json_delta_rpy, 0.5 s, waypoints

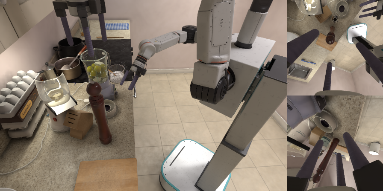R 492 268 136, -2 71 -71, -6 -70 -71, 64. L 420 497 491, 0 0 -100, 0 -100 0, 113. Camera -51 775 727, 48 -57 -66, -76 -65 2

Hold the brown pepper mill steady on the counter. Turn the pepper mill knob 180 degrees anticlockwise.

{"right": {"position": {"x": -58.9, "y": 62.3, "z": 37.7}, "rotation": {"roll": 13.0, "pitch": -34.9, "yaw": 17.1}, "grip": 0.79}, "left": {"position": {"x": -35.5, "y": -5.6, "z": -32.2}, "rotation": {"roll": 0.3, "pitch": 0.1, "yaw": 0.0}}}
